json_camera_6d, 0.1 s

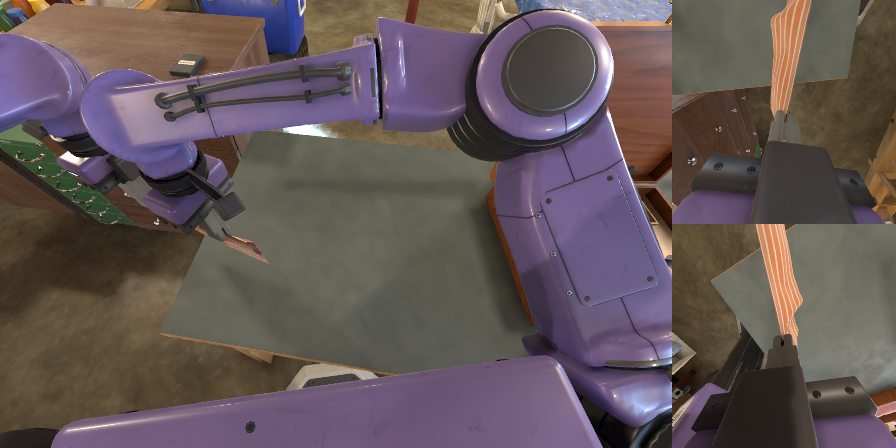R -188 10 444, 0 54 84, 42 -76 49, 2. L -324 -44 478, 1 55 84, -42 76 -50, 2. Base. Camera 582, 0 -53 -85
{"right": {"position": [-0.188, 0.010, 0.444], "rotation": [-0.907, -0.355, 0.228, 0.422, -0.762, 0.492], "gripper": 0.002}, "left": {"position": [-0.324, -0.044, 0.478], "rotation": [0.906, 0.351, -0.239, -0.424, 0.758, -0.495], "gripper": 0.002}, "base": [0.000, 0.000, 0.000]}

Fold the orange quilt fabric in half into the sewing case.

{"right": {"position": [-0.188, 0.014, 0.438], "rotation": [-0.907, -0.356, 0.226, 0.422, -0.766, 0.484], "gripper": 0.003}, "left": {"position": [-0.324, -0.040, 0.473], "rotation": [0.906, 0.353, -0.235, -0.424, 0.763, -0.488], "gripper": 0.003}, "base": [-0.047, -0.001, 0.029]}
